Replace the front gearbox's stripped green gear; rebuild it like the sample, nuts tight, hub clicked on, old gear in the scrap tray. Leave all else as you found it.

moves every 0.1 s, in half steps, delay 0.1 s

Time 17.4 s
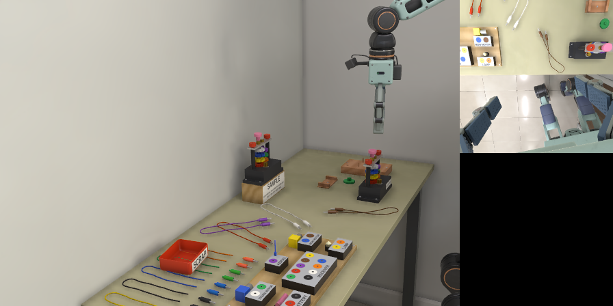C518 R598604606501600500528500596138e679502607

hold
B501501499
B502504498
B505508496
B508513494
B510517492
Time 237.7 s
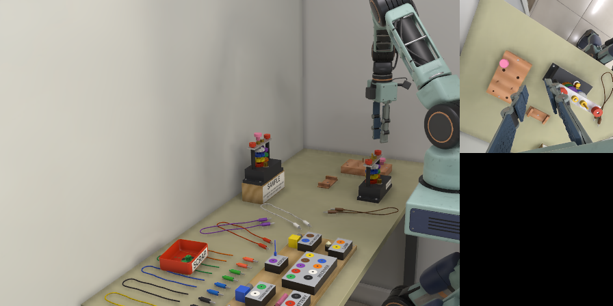C518 R623636693501600499531499405037e605526616

R531550580502428500500
R525556567502436500500
R518558550502450500500
R510550528504466501500
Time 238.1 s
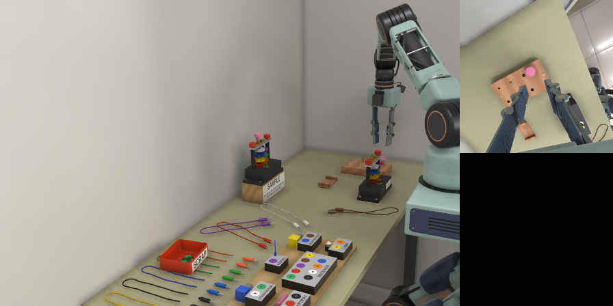C518 R630646710500600499575499434037e614541632

R502536512504478501500
R500516502
hold
R500500500
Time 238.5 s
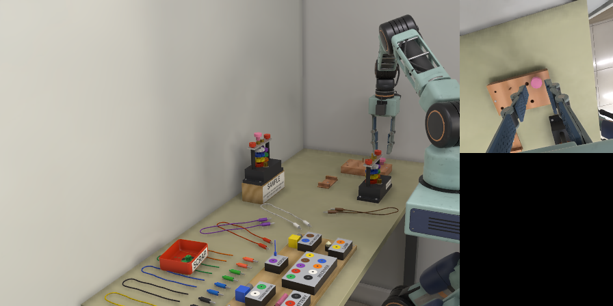C518 R631654714500600500586500449037e617546635

R500500502500500500500
R500500500
R500502500
R500516500
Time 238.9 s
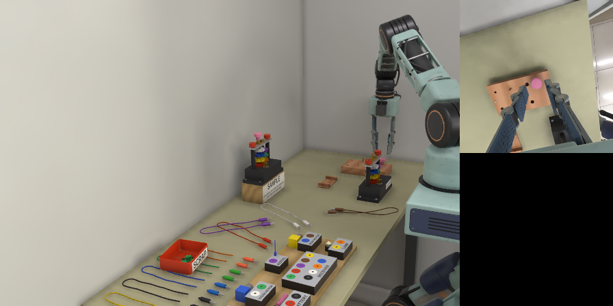C518 R631654714500600500586500449037e617546635

R500532500
R500536500
R500528502
R500522500
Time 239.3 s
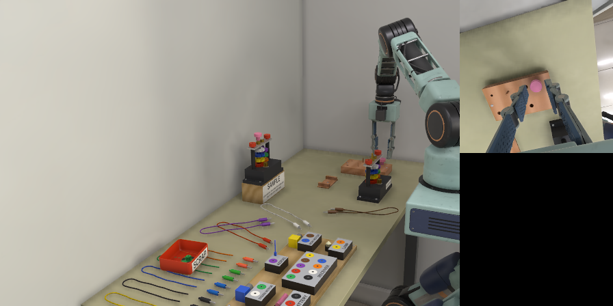C518 R631660714500600500586500449037e617549637

R500518500
R500510500
hold
hold
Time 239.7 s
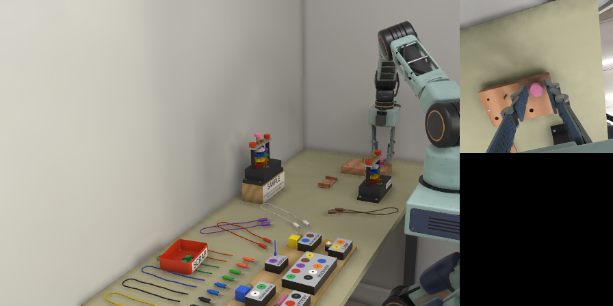C518 R631664714500600500586500449037e617551638

R500500500500500500478
R500500500
hold
hold
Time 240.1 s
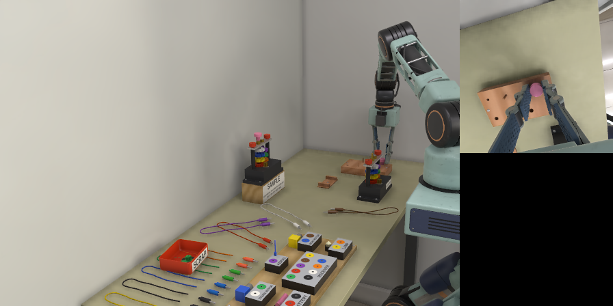C518 R631664714500600500586500449024e617551638

hold
hold
hold
hold
